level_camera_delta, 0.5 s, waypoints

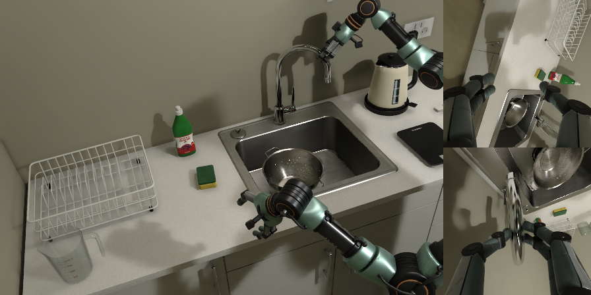R 293 796 1489, -64 77 7, -18 -6 -98, 14, tips 0 -16 145, 12 16 146, -12 15 146. L -15 911 821, -44 75 49, -47 -66 59, 74, tips 0 47 145, 12 -45 146, -12 -45 147. Camera 2021, -7 62 78, 99 10 0

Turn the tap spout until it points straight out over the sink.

R483499456500532500486t500511496i500491497m500493498 L501500500500500500501t500500500i500500500m500500500
